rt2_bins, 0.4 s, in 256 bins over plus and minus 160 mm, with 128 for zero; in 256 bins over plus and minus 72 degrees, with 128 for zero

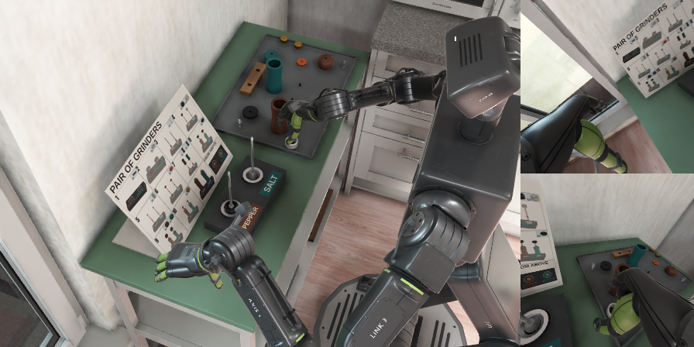R 472 -201 889, 29 24 -93, 66 -75 1, 36, tips 15 11 124, 15 82 125, 7 43 74, -10 40 66, -21 39 60. L 475 369 1025, 0 0 -100, -100 0 0, 96, tips 15 12 123, 21 -106 124, 4 -106 125, -13 -107 122, -28 -104 102. Base. Camera 135 848 2085, 23 -58 -78, -93 -36 0

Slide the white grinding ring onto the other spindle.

0 121 97 90 128 128 116 159 128 128 128 128 128 128 128 128 128 128 128 128 128 128 128 128 128 128 128 128 128 0 128 128 128 128 128 128 128 128 128 128 128 128 128 128 128 128 128 128
